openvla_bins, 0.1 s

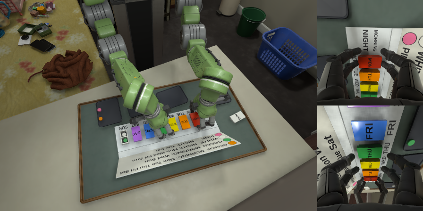R 25 75 657, 31 39 87, -26 -84 47, 75, tips 19 -43 146, 18 48 147, -18 36 146, -18 -37 146. L 172 50 692, 4 47 88, 25 85 -47, 44, tips 18 32 146, 18 -28 145, -18 -36 146, -18 36 146. Base. Camera 666, 0 -49 -87

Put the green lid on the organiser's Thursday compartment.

128 128 128 128 128 128 149 128 128 128 128 127 128 128 128 128 128 128 128 128 128 128 128 128 128 88 128 128 128 128 128 128 128 128 128 128 128 128 128 128 128
